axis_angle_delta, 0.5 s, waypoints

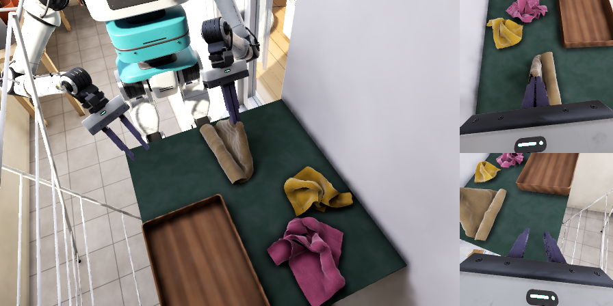R 466 -165 83, 56 33 -76, 21 -94 -26, 40. L 508 144 133, 51 0 -86, 9 -99 5, 2. Base. Camera 1050 -75 784, -54 19 -82, 38 92 -3

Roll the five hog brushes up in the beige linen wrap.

right position: 0.0 0.0 0.0
left position: 0.4 -5.6 0.2; rotation: 0.42 -0.91 0.03 2.7; gripper: 0.3
base: 0.0 0.0 0.0
